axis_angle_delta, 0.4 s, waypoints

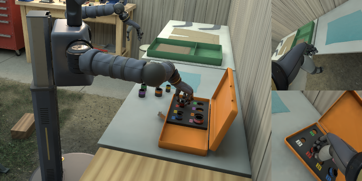R 586 -148 44, 0 3 -100, 99 -10 0, 18, tips 15 28 125, 25 63 126, 6 61 126, -10 43 56, -22 42 51. L 436 468 205, 0 0 -100, -100 -6 0, 60, tips 15 -9 124, 21 -84 126, 4 -85 125, -12 -85 122, -28 -87 109. Base. Camera 73 -1358 726, 19 88 -44, 98 -19 5

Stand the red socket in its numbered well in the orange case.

right position: 0.0 0.0 0.0; gripper: 3.0; thumb: -0.1 -0.6 0.0; index: -0.1 0.8 0.0; middle: 0.0 0.7 0.0; ring: 0.0 -0.2 0.2; little: 0.0 -0.1 0.1
left position: 0.0 0.0 0.0; rotation: -0.79 0.62 0.02 0.1; gripper: 6.0; thumb: 0.0 0.0 0.0; index: 0.0 0.0 0.0; middle: 0.0 0.1 0.0; ring: 0.0 0.0 0.0; little: 0.0 0.0 0.1
base: 0.0 0.0 0.0
